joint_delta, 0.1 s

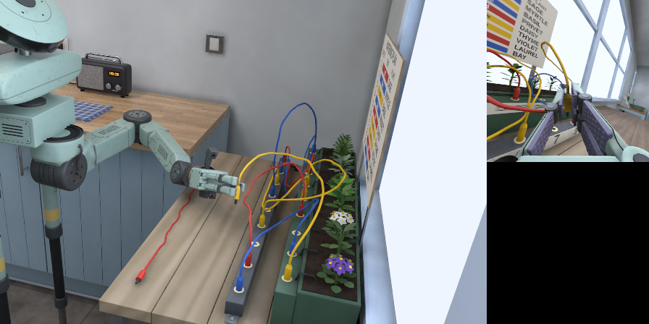R joints -82 93 91 135 68 -21 6, 723 -82 141, 67 -68 29, -74 -62 25, 11. Torso joints 573. Base. Camera 849 -1045 628, -11 91 -40, 98 16 10

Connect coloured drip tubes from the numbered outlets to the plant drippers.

R547619545526332347685489 B500500500
